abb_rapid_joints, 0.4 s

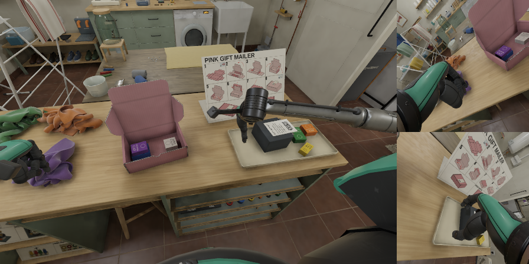R joints 54 72 -69 126 33 -85 75, 425 -314 140, -7 -18 -98, 92 -39 1, 71, tips 15 4 124, 24 90 126, 6 90 126, -10 41 66, -21 39 60. L joints 46 91 -58 134 46 -47 52, 420 270 195, 14 -3 -99, -98 15 -14, 0, tips 21 -44 80, 17 -47 124, 6 -44 75, -10 -40 66, -23 -39 60. Torso joints 365. Base. Head -19 46. Camera 88 -26 572, 64 -23 -73, -32 -95 1
T_ROB_R: MoveAbsJ [53.7,72.5,-68.9,125.8,33.3,-85.0,75.3], vmax, fine, tool0;
T_ROB_R: g_MoveTo 71.4;
T_ROB_R: Set_thumb [14.8,3.7,124.5];
T_ROB_R: Set_index [24.0,90.3,125.5];
T_ROB_R: Set_middle [6.5,90.0,125.6];
T_ROB_R: Set_ring [-9.9,40.6,65.7];
T_ROB_R: Set_little [-21.5,38.9,59.7];
T_ROB_L: MoveAbsJ [45.9,90.5,-57.8,134.5,46.3,-46.6,52.5], vmax, fine, tool0;
T_ROB_L: g_MoveTo 0.0;
T_ROB_L: Set_thumb [21.1,-44.2,80.4];
T_ROB_L: Set_index [17.4,-46.6,124.1];
T_ROB_L: Set_middle [5.9,-43.6,74.6];
T_ROB_L: Set_ring [-9.8,-40.3,66.1];
T_ROB_L: Set_little [-22.5,-38.6,59.7];
Set_torso [364.8];
Set_base [0.0,0.0,0.0];
Set_head [-18.8,45.7];

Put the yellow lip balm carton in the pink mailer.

T_ROB_R: MoveAbsJ [49.5,89.2,-67.4,125.8,37.0,-73.3,77.9], vmax, fine, tool0;
T_ROB_R: g_MoveTo 71.6;
T_ROB_R: Set_thumb [14.9,3.5,124.5];
T_ROB_R: Set_index [24.0,90.4,125.5];
T_ROB_R: Set_middle [6.4,90.2,125.6];
T_ROB_R: Set_ring [-9.9,40.9,65.0];
T_ROB_R: Set_little [-21.2,38.8,59.7];
T_ROB_L: MoveAbsJ [45.9,90.5,-57.8,134.5,46.3,-46.7,52.5], vmax, fine, tool0;
T_ROB_L: Set_thumb [21.1,-43.7,80.5];
T_ROB_L: Set_index [17.1,-48.0,125.1];
T_ROB_L: Set_middle [5.9,-43.6,74.5];
T_ROB_L: Set_ring [-9.8,-40.3,66.6];
T_ROB_L: Set_little [-22.5,-38.6,60.4];
Set_base [-0.1,-0.1,0.0];
Set_head [-18.7,45.7];
